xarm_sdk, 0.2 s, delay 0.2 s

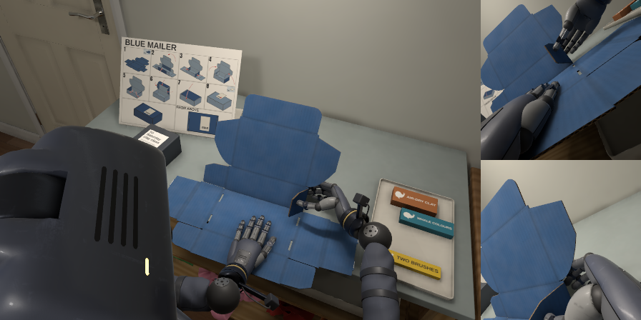R 629 -104 864, 0 95 -31, 100 0 -1, 52, tips 15 13 124, 21 81 126, 4 80 125, -13 81 122, -28 82 109. L 460 -30 744, 46 1 -89, -89 -6 -46, 29, tips 52 -105 74, 27 -144 97, 4 -153 101, -17 -146 97, -40 -124 83. Base. Camera -27 -184 1601, 67 28 -69, 40 -92 1
right.set_servo_cartesian([628.9, -104.2, 864.1, -177.7, -72.1, 87.7])
right.set_gripper_position(463)
right.move_thumb(15.0, 13.2, 123.9)
right.move_index(20.8, 80.6, 125.7)
right.move_middle(4.1, 80.2, 125.3)
right.move_ring(-12.5, 80.7, 121.9)
right.move_little(-27.5, 82.4, 109.3)
left.set_servo_cartesian([460.5, -30.5, 743.7, -152.6, -1.0, -86.8])
left.set_gripper_position(257)
left.move_thumb(51.9, -104.6, 74.3)
left.move_index(27.4, -143.7, 96.6)
left.move_middle(4.4, -153.5, 101.5)
left.move_ring(-17.2, -145.6, 97.1)
left.move_little(-40.1, -124.4, 83.2)
base.move(0.0, 0.0, 0.0)

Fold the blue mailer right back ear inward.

right.set_servo_cartesian([633.4, -91.5, 863.2, -167.8, -75.0, 78.3])
right.set_gripper_position(285)
right.move_thumb(14.8, 27.4, 124.2)
right.move_index(21.6, 81.0, 125.7)
right.move_middle(4.1, 64.0, 125.4)
right.move_ring(-12.5, 63.5, 122.0)
right.move_little(-27.6, 66.8, 109.4)
left.set_servo_cartesian([458.7, -30.6, 729.0, -155.9, 0.0, -88.0])
left.set_gripper_position(121)
left.move_thumb(48.6, -105.7, 75.6)
left.move_index(30.2, -139.8, 101.2)
left.move_middle(7.8, -144.7, 110.1)
left.move_ring(-15.3, -139.1, 103.4)
left.move_little(-39.5, -123.1, 85.0)
